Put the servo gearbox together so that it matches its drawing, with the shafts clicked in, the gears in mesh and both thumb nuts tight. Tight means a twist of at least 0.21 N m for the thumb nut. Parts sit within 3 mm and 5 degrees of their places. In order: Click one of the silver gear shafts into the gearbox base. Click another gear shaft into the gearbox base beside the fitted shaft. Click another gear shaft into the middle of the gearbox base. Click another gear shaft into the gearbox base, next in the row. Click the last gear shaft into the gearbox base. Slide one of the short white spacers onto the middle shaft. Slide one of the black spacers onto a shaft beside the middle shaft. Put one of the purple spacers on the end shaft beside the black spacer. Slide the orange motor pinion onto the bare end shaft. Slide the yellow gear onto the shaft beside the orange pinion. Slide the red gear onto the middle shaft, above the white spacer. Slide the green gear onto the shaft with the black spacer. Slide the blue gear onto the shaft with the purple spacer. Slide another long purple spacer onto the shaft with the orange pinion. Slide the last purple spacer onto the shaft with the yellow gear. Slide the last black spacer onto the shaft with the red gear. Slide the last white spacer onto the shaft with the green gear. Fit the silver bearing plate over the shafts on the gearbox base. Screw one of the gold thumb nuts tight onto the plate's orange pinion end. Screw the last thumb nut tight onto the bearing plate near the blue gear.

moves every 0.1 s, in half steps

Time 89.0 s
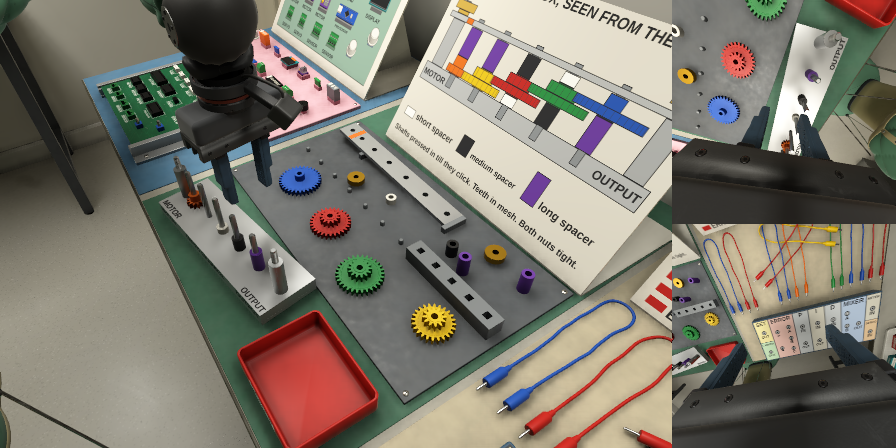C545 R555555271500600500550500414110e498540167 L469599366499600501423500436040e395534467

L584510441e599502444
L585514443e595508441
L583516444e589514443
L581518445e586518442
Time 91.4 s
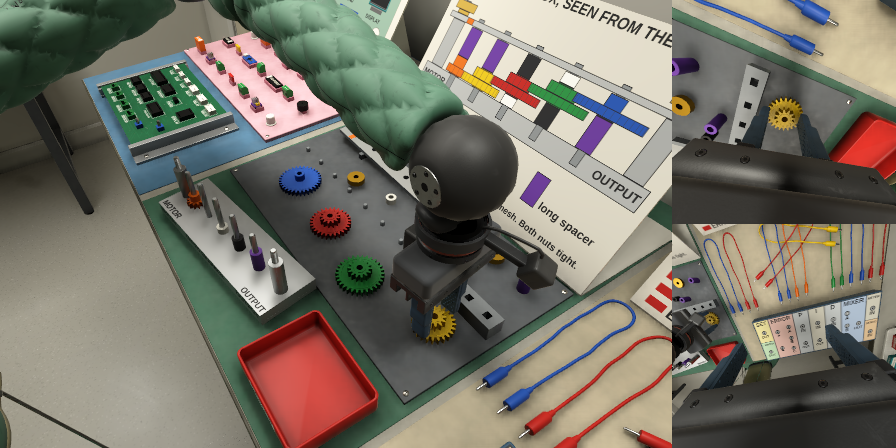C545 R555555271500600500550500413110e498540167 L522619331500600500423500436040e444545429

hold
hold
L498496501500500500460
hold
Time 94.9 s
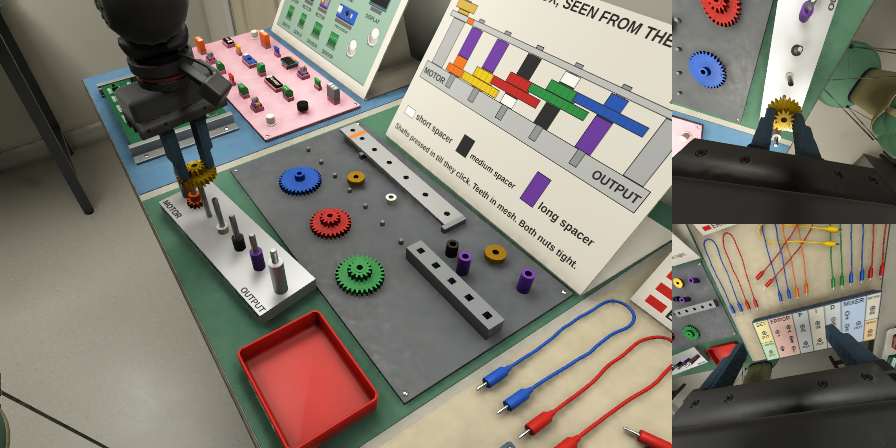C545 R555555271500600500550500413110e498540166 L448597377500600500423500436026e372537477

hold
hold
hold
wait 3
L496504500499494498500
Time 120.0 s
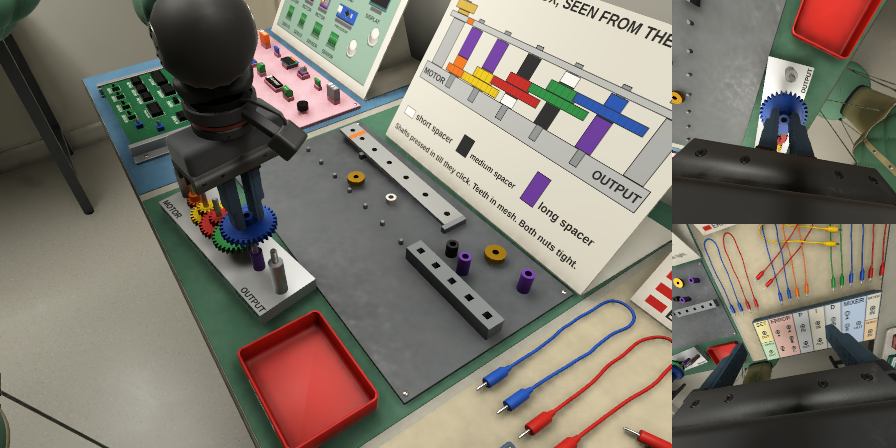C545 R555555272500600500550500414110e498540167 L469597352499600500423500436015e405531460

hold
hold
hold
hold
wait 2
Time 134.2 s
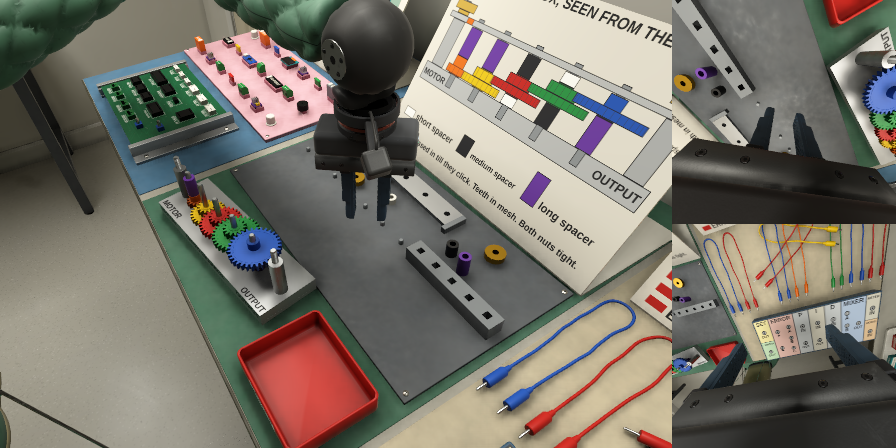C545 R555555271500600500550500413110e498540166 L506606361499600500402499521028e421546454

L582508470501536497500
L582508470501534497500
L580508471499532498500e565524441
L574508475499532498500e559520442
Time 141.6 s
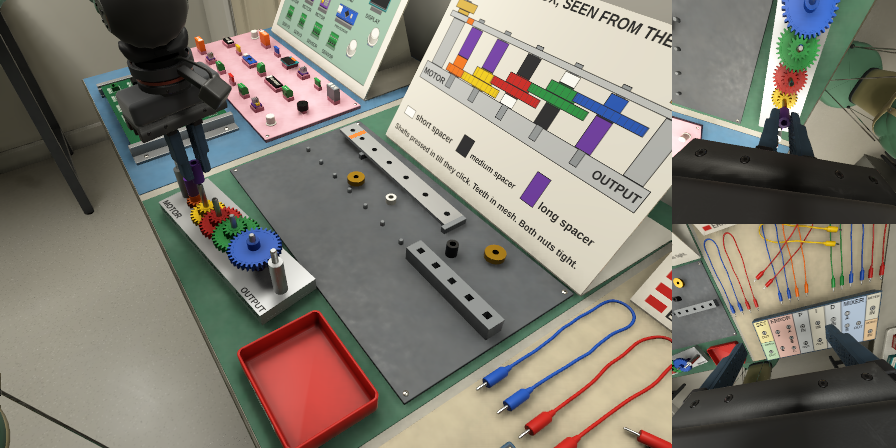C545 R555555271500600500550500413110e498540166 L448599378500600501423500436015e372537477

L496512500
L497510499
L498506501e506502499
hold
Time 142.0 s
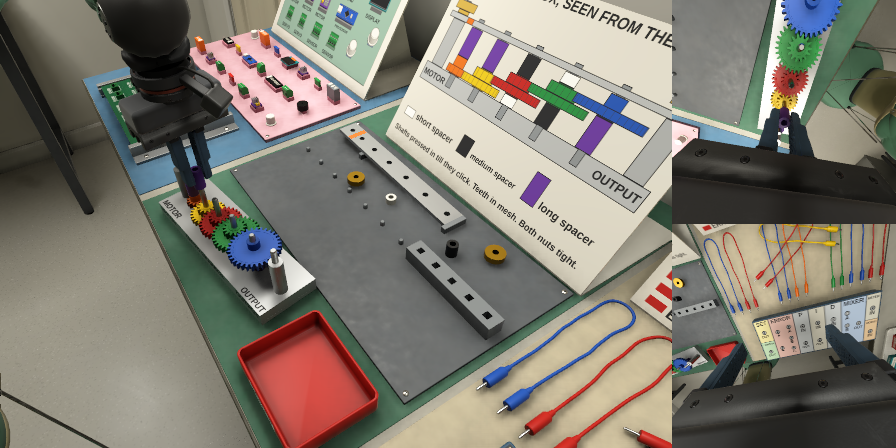C545 R555555271500600500550500414110e498540166 L448601378500600501423500436015e372538477

hold
L497510499
L497524499
L498532501
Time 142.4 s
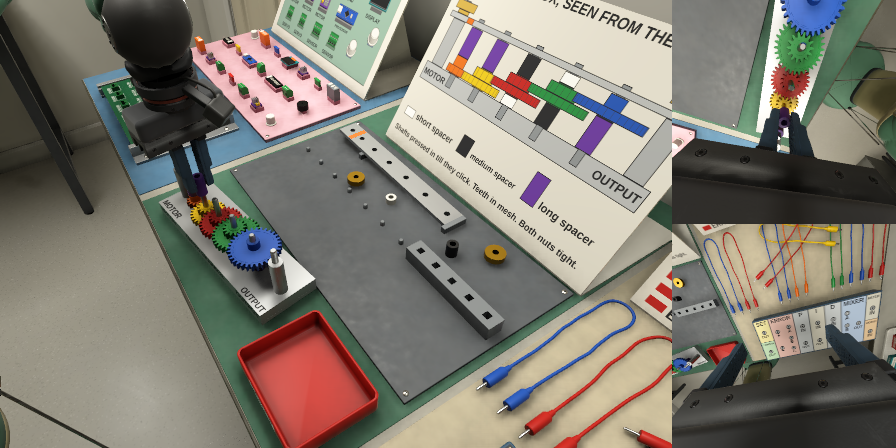C545 R555555271500600500550500413110e498540167 L448605378500600501423500436015e373539478

L498532501
L498526501
L498516501
hold
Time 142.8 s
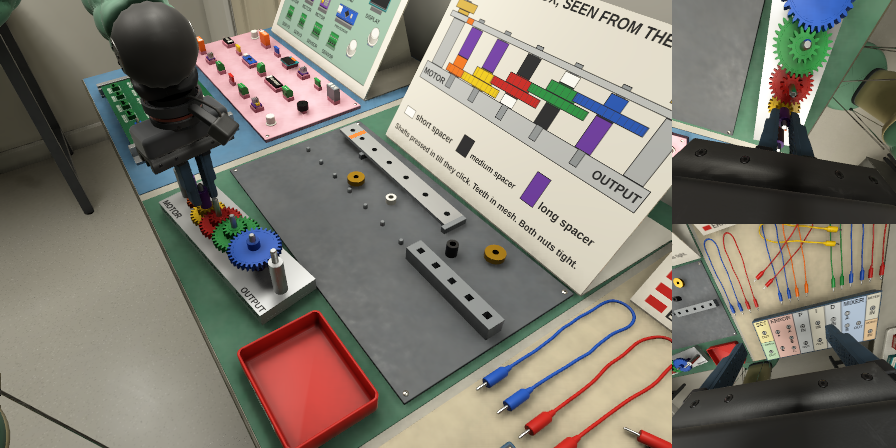C545 R555555271500600500550500413110e498540167 L448610378500600500423500436015e374543478

hold
L497500499500498500513
hold
hold
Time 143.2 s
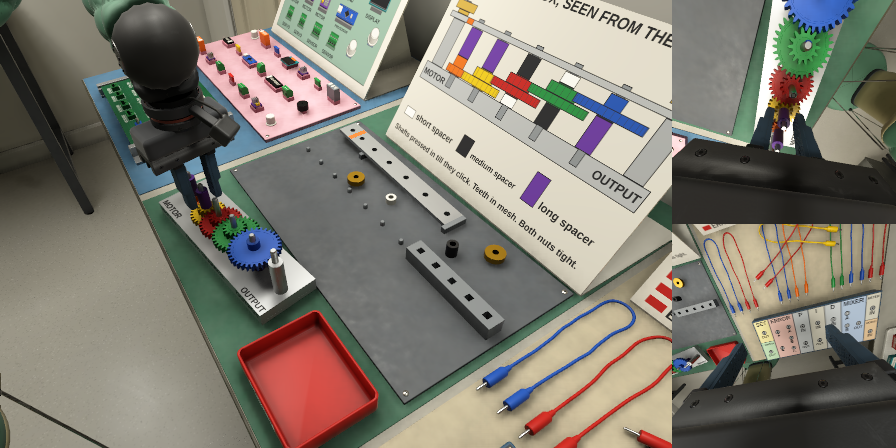C545 R555555271500600500550500413110e498540166 L448610377500600501423500436028e374543478

hold
L498492501
L498470501
L500452500e497478495
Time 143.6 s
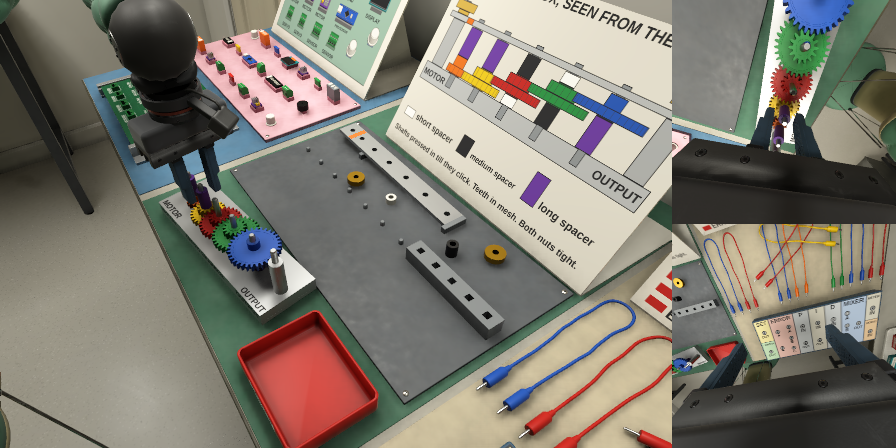C545 R555555272500600500550500413110e498540166 L448606378500600501423500436028e374542478

L510452497e508476490
L528464493e527484486
L557482487e553492480
L580496483e575500474
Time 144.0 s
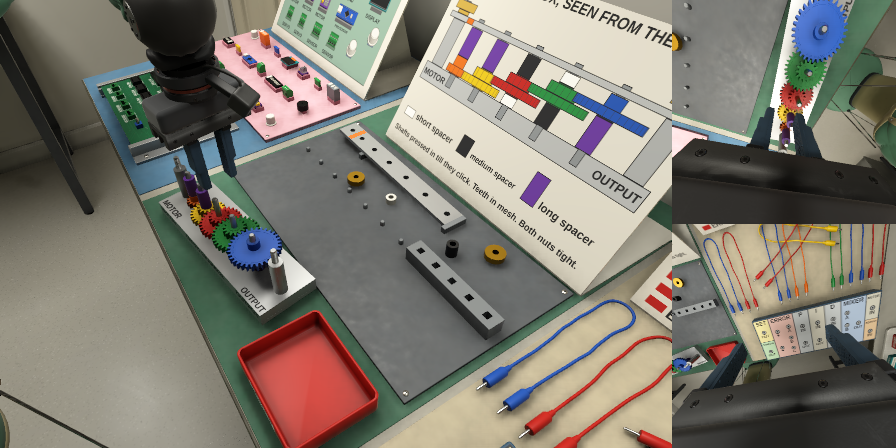C545 R555555271500600500550500413110e498540166 L458600375500600500423500436028e379537475

L585504482e579504472
L576506483e572504472
L559506486e557506475
L551506488e551508479
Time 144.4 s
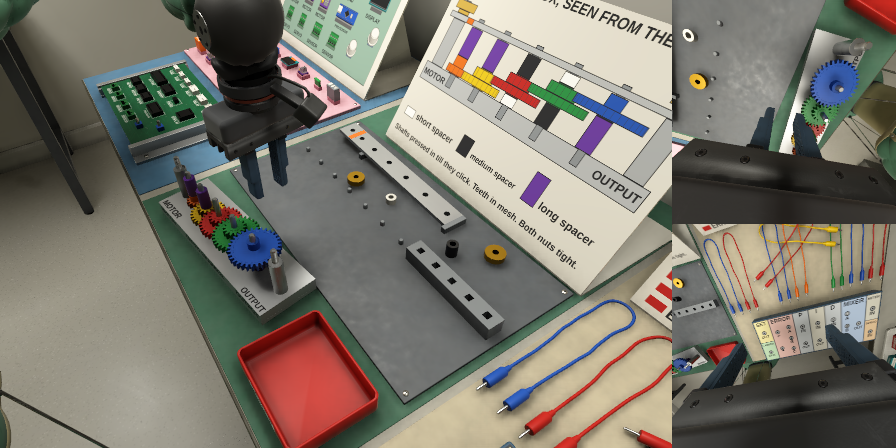C545 R555555271500600500550500414110e498540167 L474602372499600501423500436028e393536469

L564508486e561512473
L582510482e573516466
L594514479e578514459
L599516479e580518455
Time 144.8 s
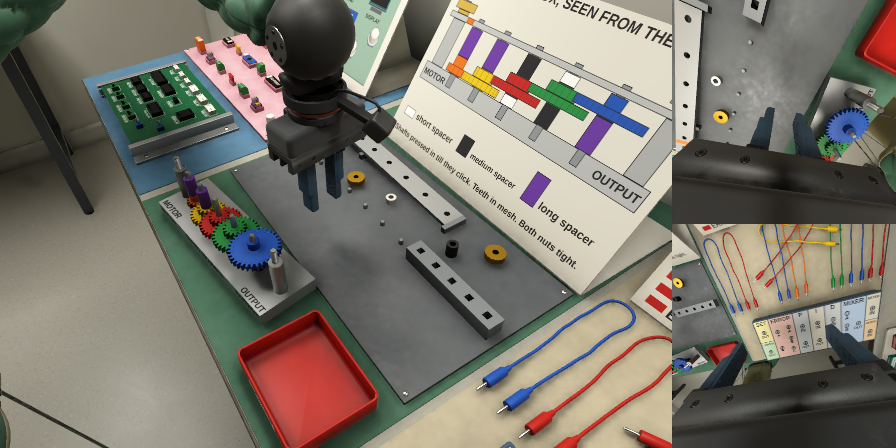C545 R555555271500600500550500413110e498540166 L490605368499600500423500436028e407538462

L596514478e580518450
L594514479e577520450
L594514479e574524449
L595514481e574524445
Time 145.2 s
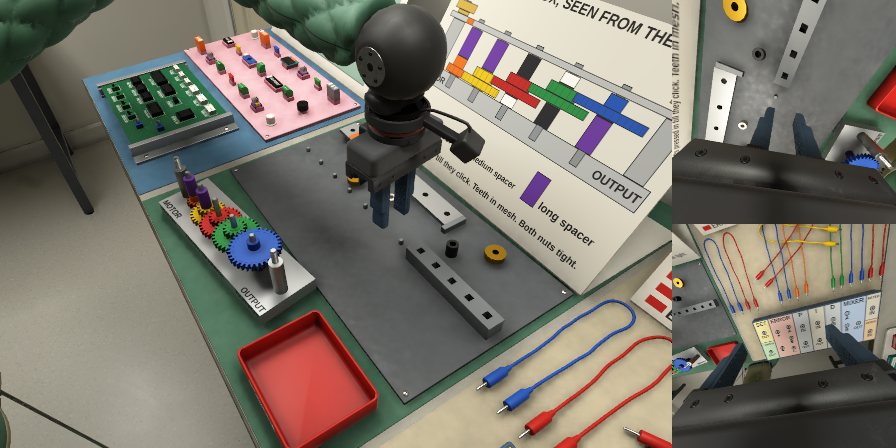C545 R555555271500600500550500414110e498540166 L515609363499600500423500436028e422541451

L594514482e570524442
L585514482e566524442
L562510487
L535506493
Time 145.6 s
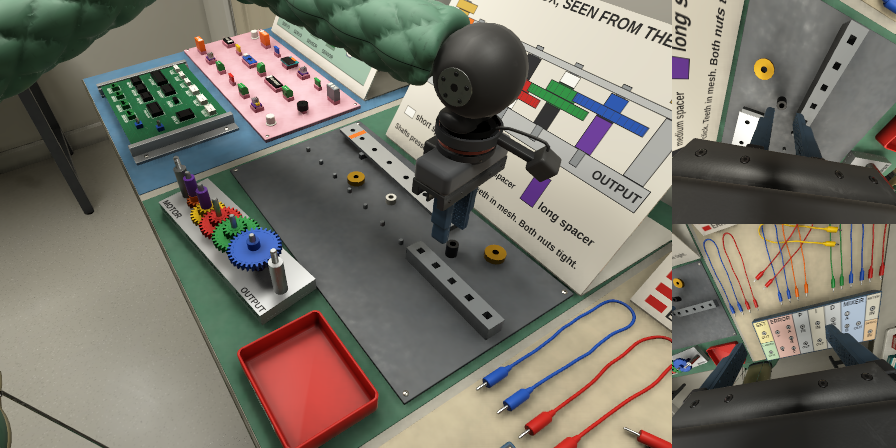C545 R555555271500600500550500414110e498540167 L532612359499600501423500436028e434544441

L513502499
L500498500
hold
hold
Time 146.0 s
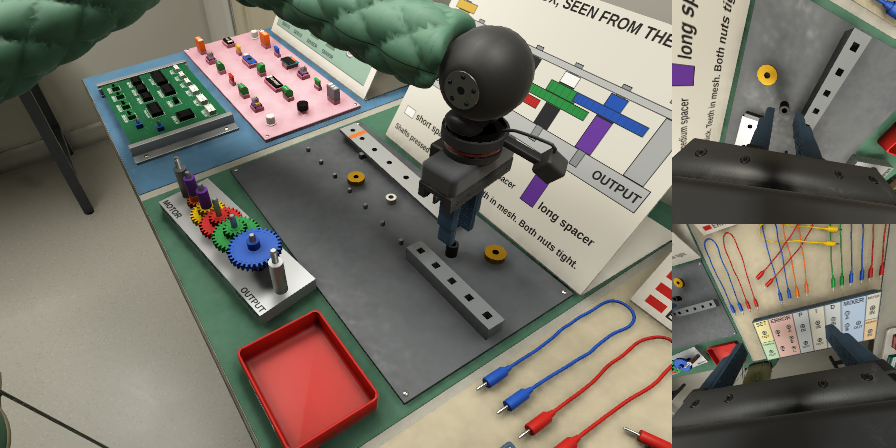C545 R555555271500600500550500414110e498540166 L533613359500600501423500436028e436545440

hold
hold
hold
hold
hold
hold
L496496500
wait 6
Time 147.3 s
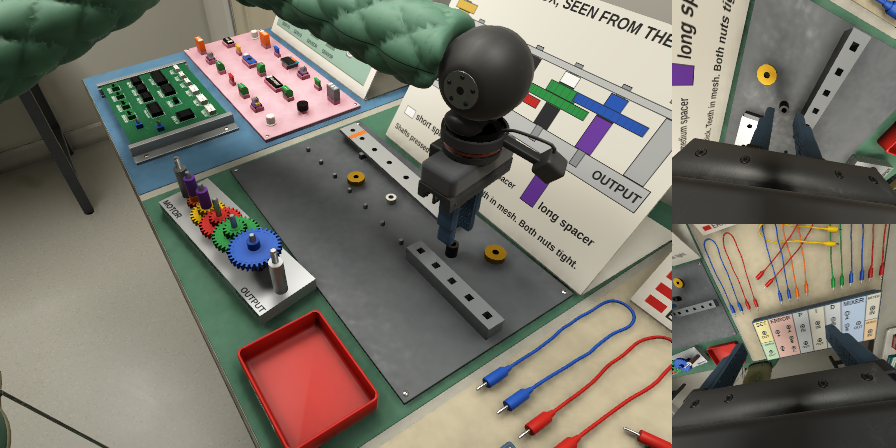C545 R555555271500600500550500413110e498540166 L532613359500600501423500436028e435545440

L498516501
L498534501
L497540502
L496532500e513526495
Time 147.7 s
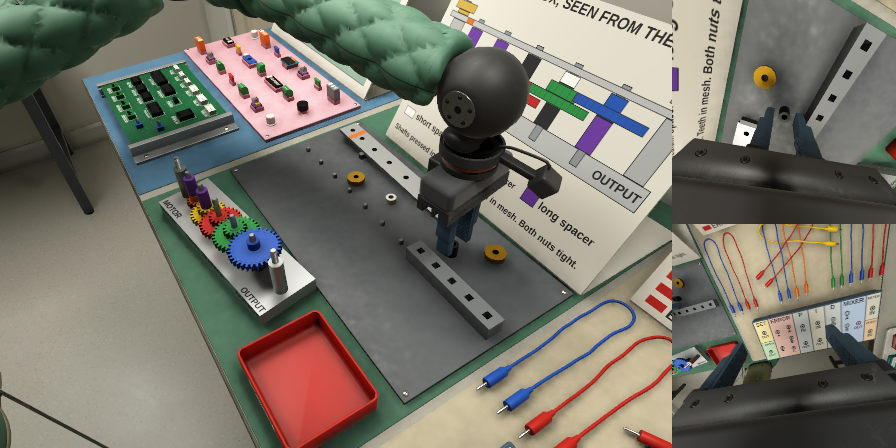C545 R555555271500600500550500413110e498540167 L532619359500600501423500436028e436548440

L497518499e510516494
L497504499e509510492
Le509508492
L497498502500500500473
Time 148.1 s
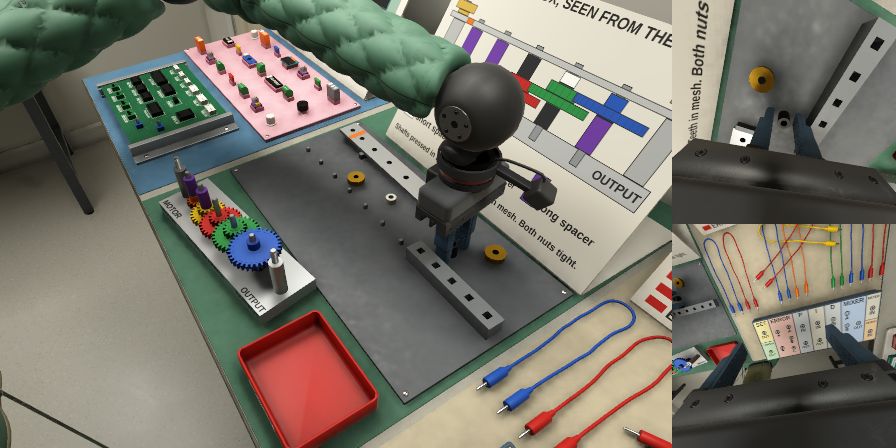C545 R555555271500600500550500413110e498540166 L532622359500600501423500436028e437549440

L498496501
hold
hold
hold
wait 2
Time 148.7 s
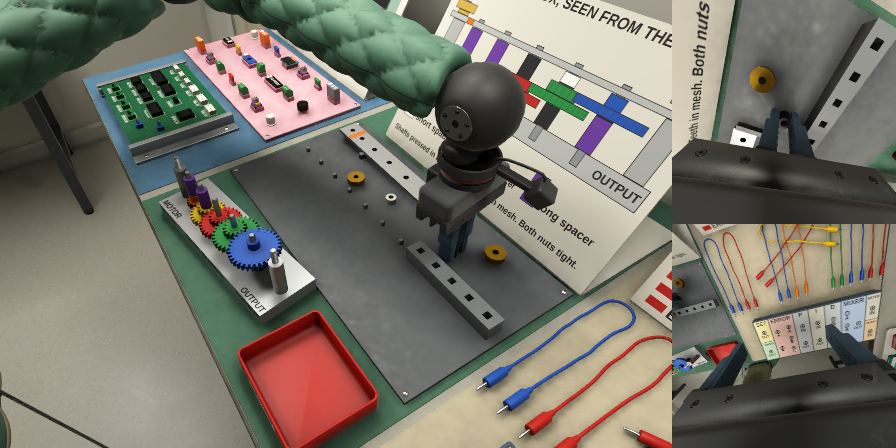C545 R555555271500600500550500413110e498540166 L532622359500600501423500436015e437549440

hold
L497470502
L494446501
L480444502
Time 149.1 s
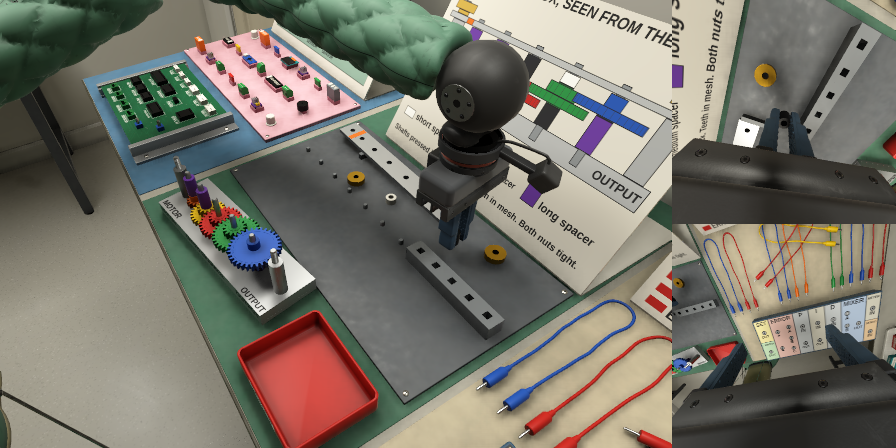C545 R555555271500600500550500413110e498540166 L532616359500600501423500436015e436547441

L461454505e483480510
L432464510e465478528
L406474514e453486542
L398478516e449492547
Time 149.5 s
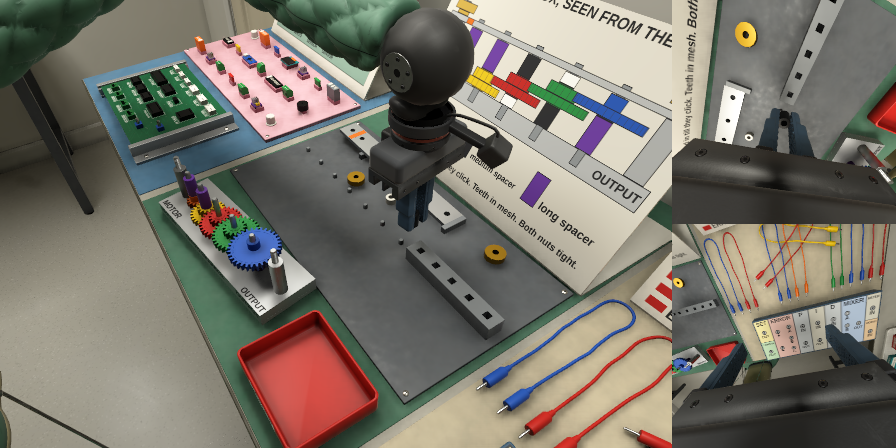C545 R555555271500600500550500414110e498540167 L516608361501600501423501436015e427541447

L394478517e444492547
L393480515e442490544
L390480514e439492543
L391478516e438494541
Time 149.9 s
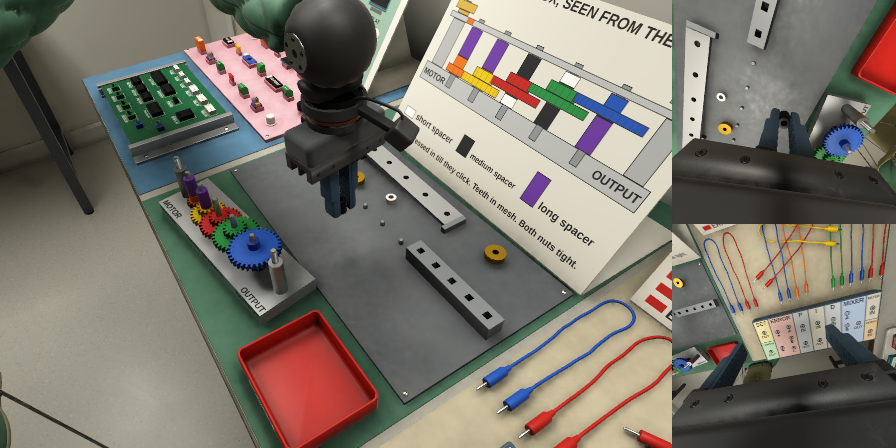C545 R555555271500600500550500413110e498540166 L496605364501600501423501436015e412537458

L391476516e436492540
L393478515e436494538
L393478515e435498536
L393478515e433498535
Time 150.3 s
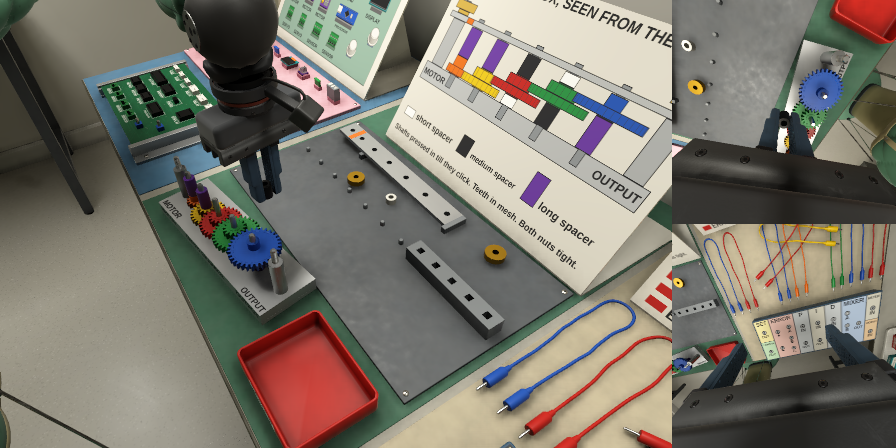C545 R555555271500600500550500413110e498540166 L470599368501600501423501436015e396535467

L400480515e435500532
L421484512e449500523
L446490507
L473494502
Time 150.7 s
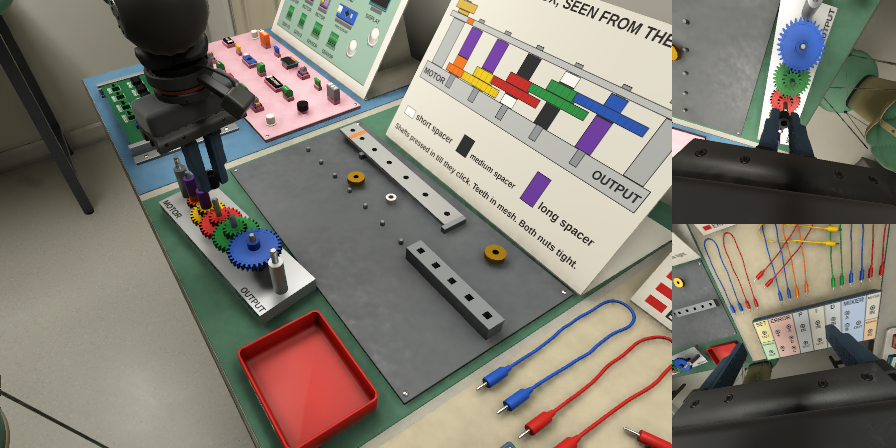C545 R555554271500600500550500413110e498540166 L455597370500600501423500436015e383533472

L491496501
hold
hold
hold
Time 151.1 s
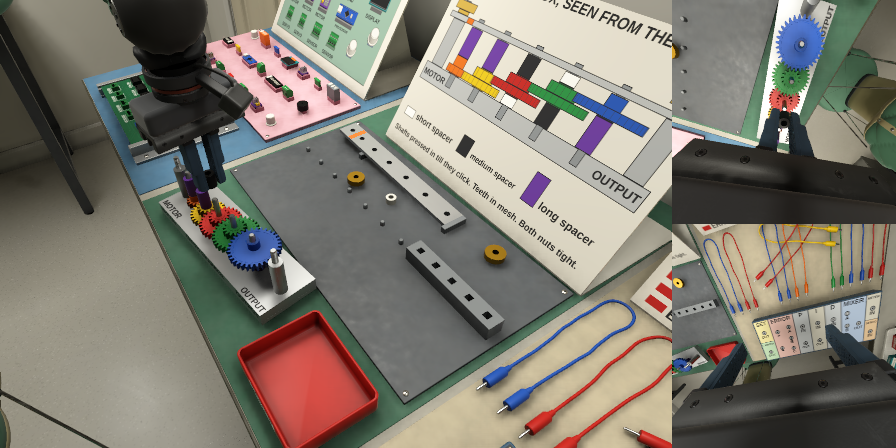C545 R555555271500600500550500413110e498540167 L455597370500600501423500436015e383533472

hold
hold
hold
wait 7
L496514500
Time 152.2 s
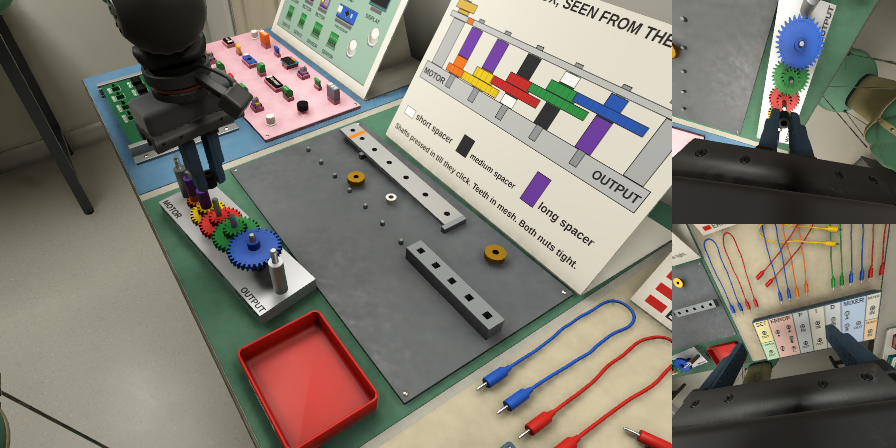C545 R555555271500600500550500413110e498540166 L455597370500600501423500436015e383533472

L496528500
L498528501
L498522501
L497524499
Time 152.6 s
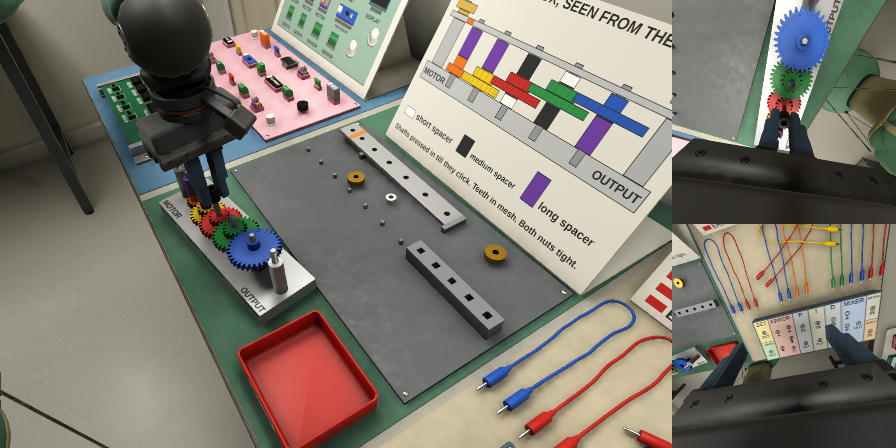C545 R555555271500600500550500413110e498540167 L455603370500600500423500436015e384537473

L497530499e512520505
L497532502e511518503
L497524502e508514502
L497510499
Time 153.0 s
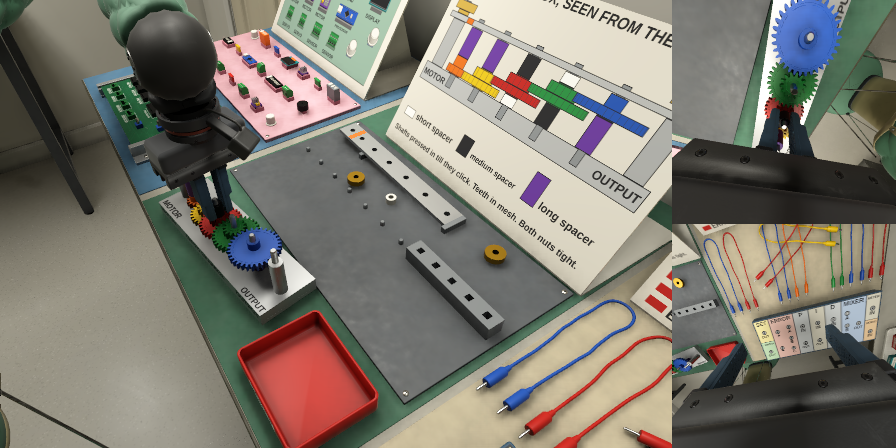C545 R555555271500600500550500413110e498540166 L455610370500600500423500436015e385539474

L497502499
hold
hold
L498498501500500500514
hold
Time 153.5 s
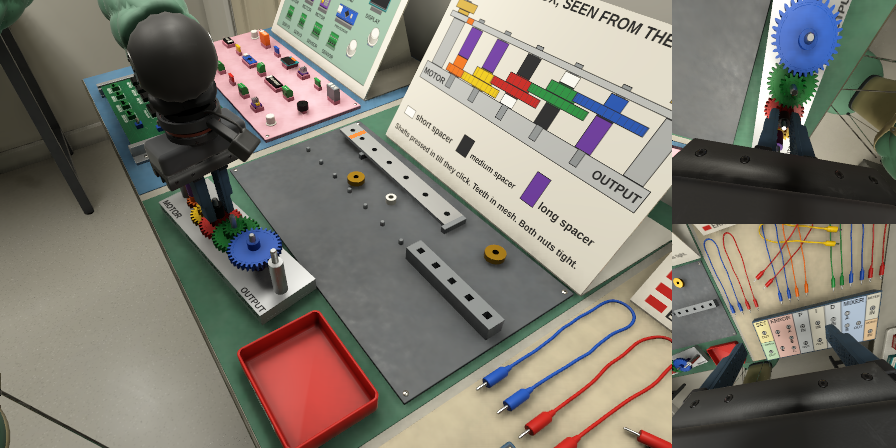C545 R555555271500600500550500413110e498540166 L455610370500600501423500436027e386539473

hold
L496498500
L496484500
L498460501
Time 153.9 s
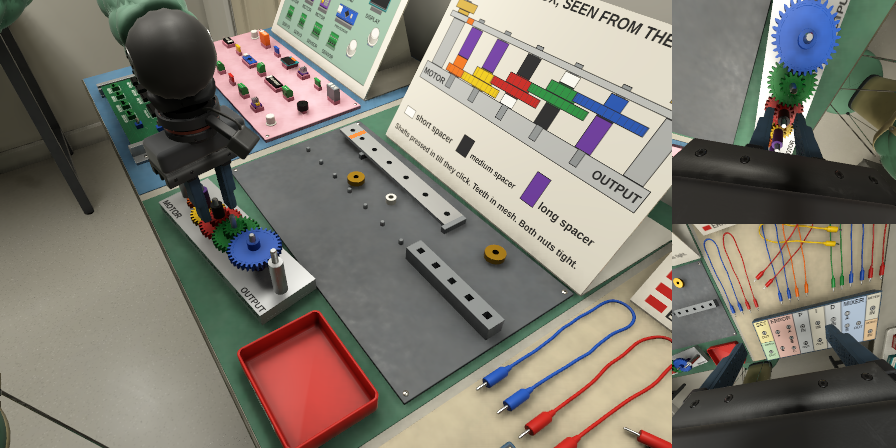C545 R555555271500600500550500413110e498540166 L455608370500600501423500436029e385539473

L504448502
L511456503499496498500
L531474509500488500500e512490493
L557492517500478500500e527494486
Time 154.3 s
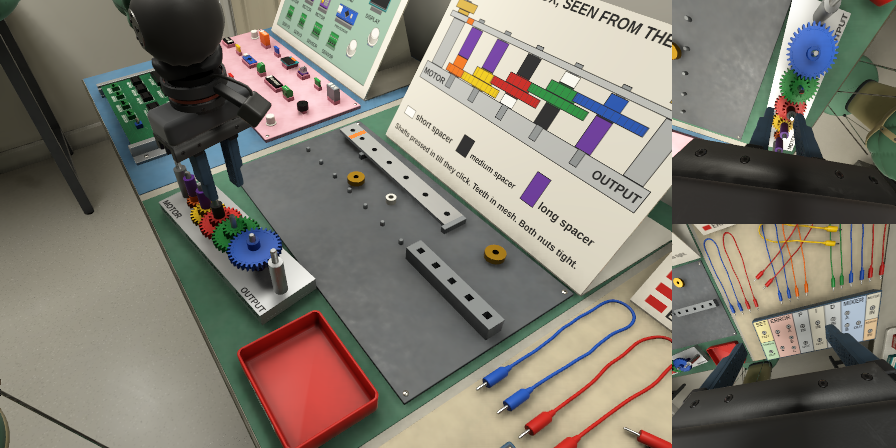C545 R555554271500600500550500413110e498540166 L460600371500600501428500431029e385535472

L565502520500474500500
L554508517500478500500
L550510514499480498500
L557514517499478498500
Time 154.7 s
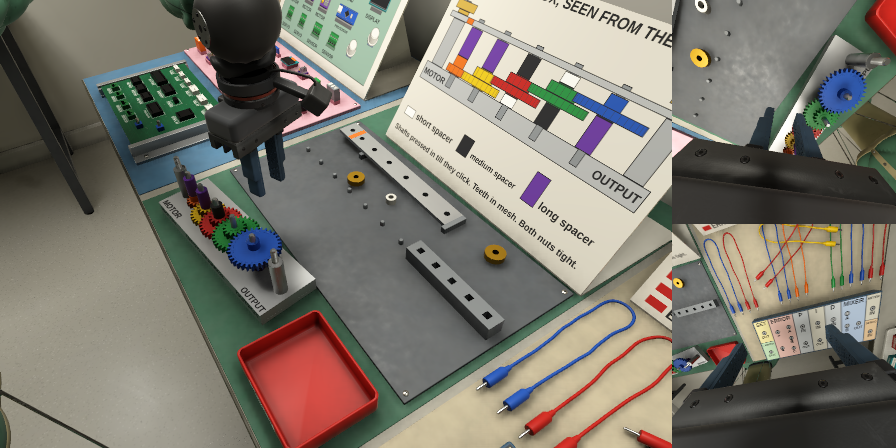C545 R555555271500600500550500414110e498540167 L474603375500600500441500419029e390536470

L568518520502472499500e542508484
L584524525502466499500e551506477
L592526527499466498500e552516478
L595528527499464498500e557522475
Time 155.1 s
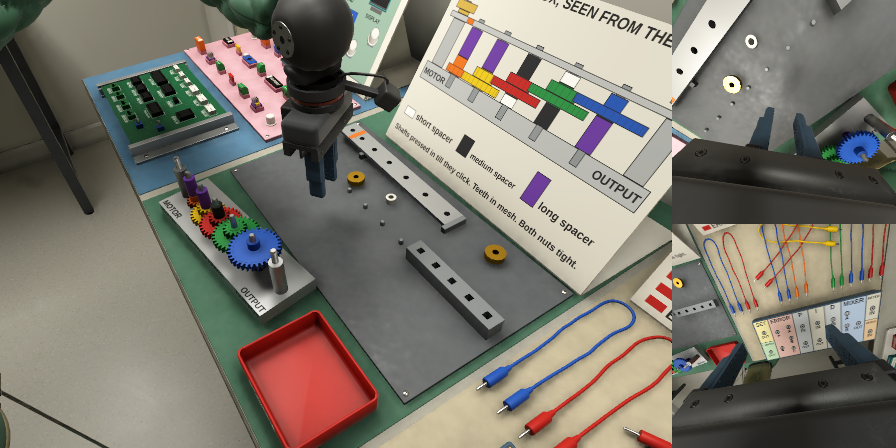C545 R555555271500600500550500413110e498540166 L493609380499600500463499407029e399538466

L592524527502464499500e560518472
L592526527502464499500e561518469
L579522523501468497500
L557514517501476497500
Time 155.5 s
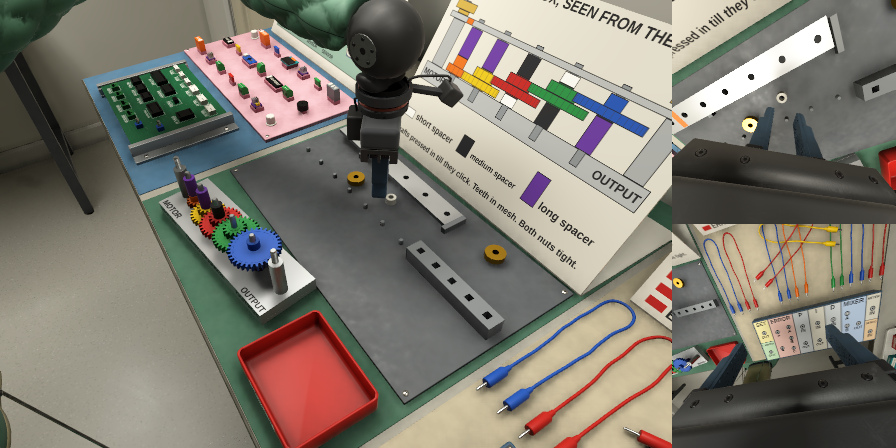C545 R555555271500600500550500414110e498540166 L512614385499600500487500401029e410541461

L531506509499488498500
L512500505499496498500
hold
hold
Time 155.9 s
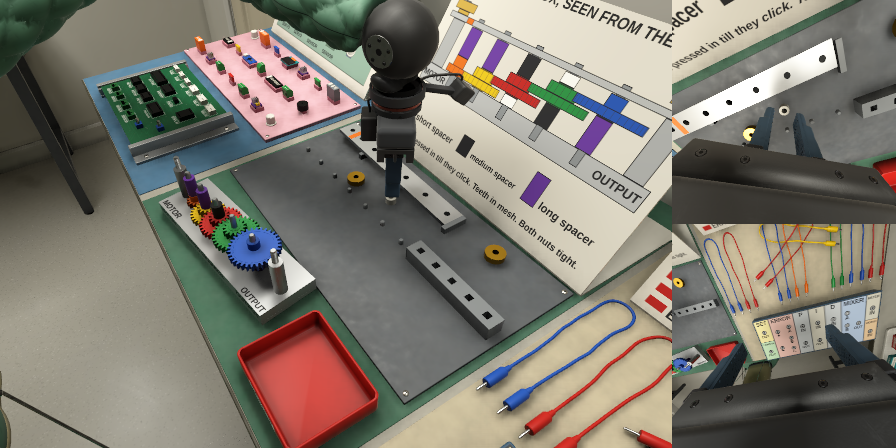C545 R555555271500600500550500414110e498540166 L515615386500600500491500400029e412542459

hold
hold
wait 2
L496512500
L497528499
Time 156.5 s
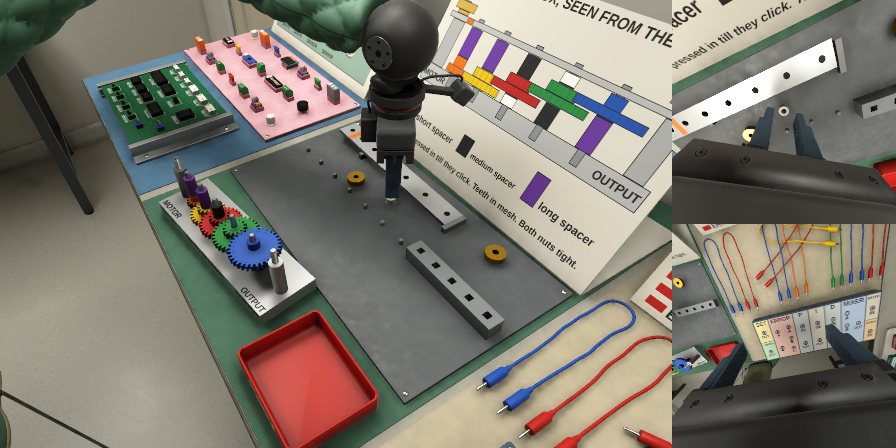C545 R555555271500600500550500413110e498540166 L515616386500600500491500400029e413542460

L498532501
L498526501e515512494
L496514500e514506492
Le510510497
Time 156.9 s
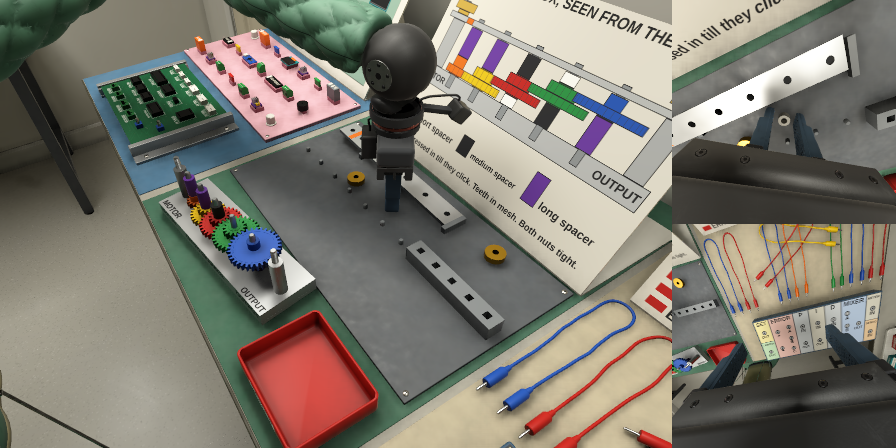C545 R555555272500600500550500414110e498540166 L515622386500600500491500400029e414544460

hold
L498496501500500500472
hold
L498498501
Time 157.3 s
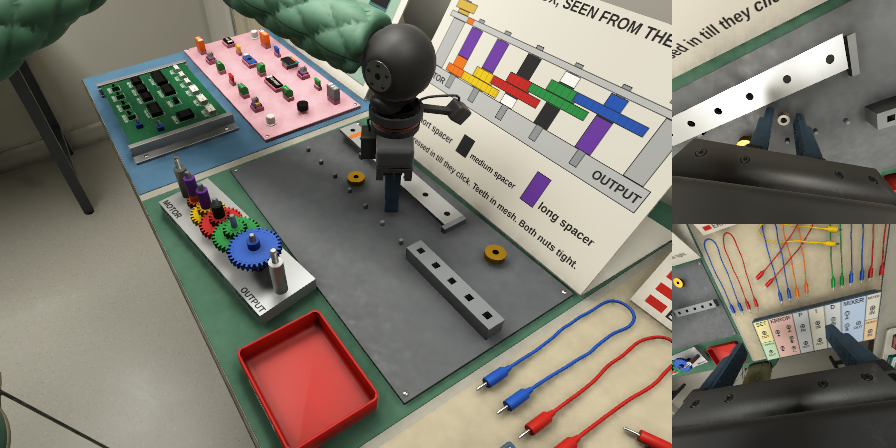C545 R555555271500600500550500413110e498540166 L515622386500600500491500400022e414545460

hold
hold
hold
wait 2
L498480501
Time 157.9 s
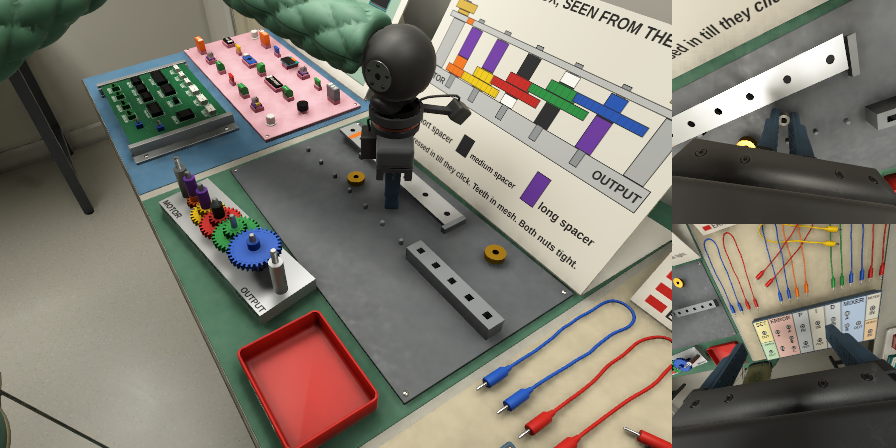C545 R555555271500600500550500413110e498540166 L515622386499600500491500400015e414545460

L496462500
L488456495500502500500
L475458489500508500500
L451464480500520500500e486484504
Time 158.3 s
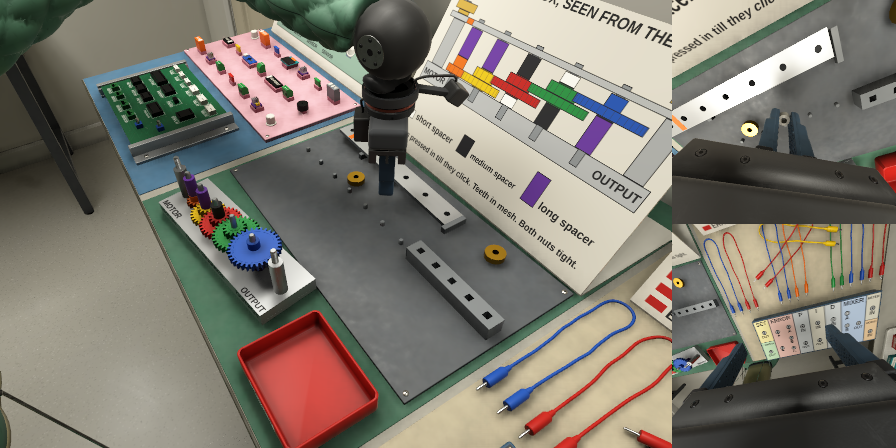C545 R555555271500600500550500414110e498540166 L511613385500600500486500401015e412542460

L428468468500530500500
L415470462500536500500
L411470460500538500500e475492513
L409470461500538500500e476488510
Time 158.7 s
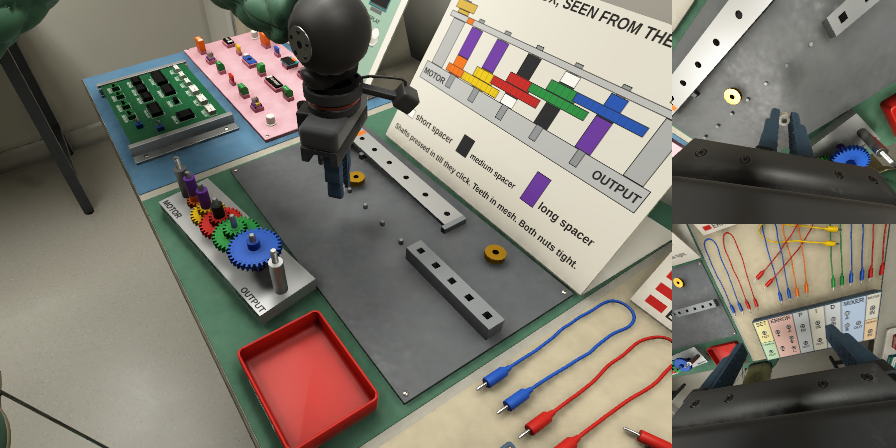C545 R555555271500600500550500413110e498540166 L493607376501600501460501408015e404537463

L411470460499536503500e480494509
L414470460499536503500e482494508
L417472461498536501500e483494507
L414472460498536501500e484492505
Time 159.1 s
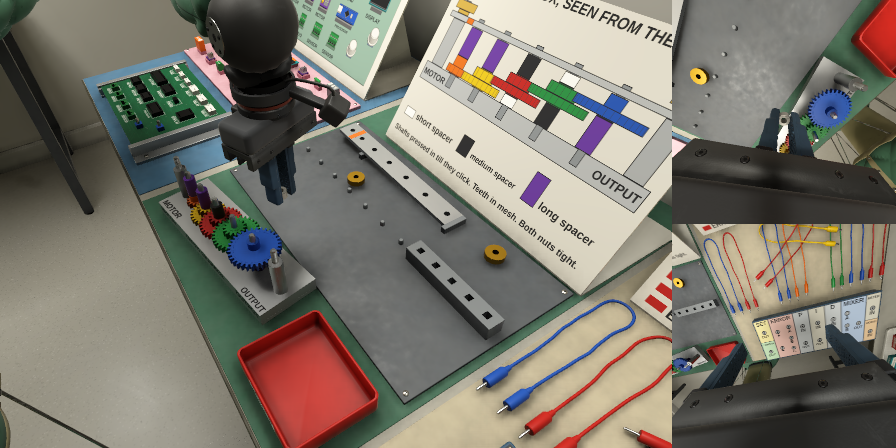C545 R555555271500600500550500413110e498540166 L475601367500600500436500423015e398534466

L412472461500534500500
L431478469500528500500
L453484479499520503500
L478492490
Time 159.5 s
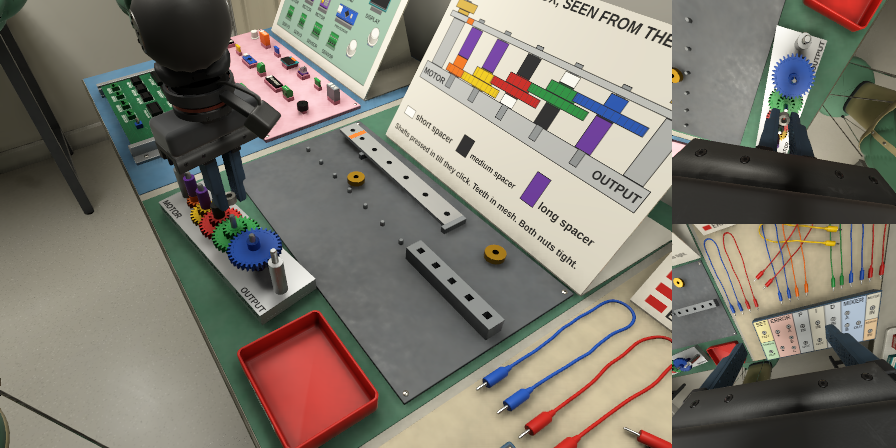C545 R555555271500600500550500413110e498540166 L462598361500600500423500436015e394532467

L492496498500502500500
hold
hold
hold
